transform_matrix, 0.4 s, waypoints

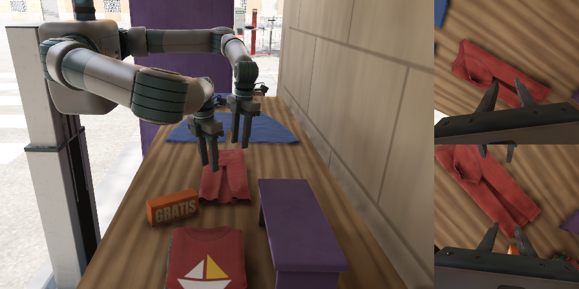R 474 -175 111, 10 9 -99, 64 -77 0, 46. L 576 -29 134, -5 3 -100, 64 -77 -5, 46. Base. Camera 527 -1159 593, -3 92 -38, 100 3 1
right matrix: 0.762 0.639 0.104 0.474 0.633 -0.769 0.087 -0.175 0.136 0.000 -0.991 0.111; gripper: 0.046
left matrix: 0.769 0.637 -0.049 0.576 0.639 -0.769 0.027 -0.029 -0.021 -0.052 -0.998 0.134; gripper: 0.046
base: 0.000 0.000 0.000

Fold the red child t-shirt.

right matrix: 0.953 0.250 0.173 0.465 0.237 -0.967 0.088 -0.195 0.189 -0.043 -0.981 0.092
left matrix: 0.968 0.247 -0.052 0.584 0.249 -0.967 0.049 -0.133 -0.039 -0.061 -0.997 0.114
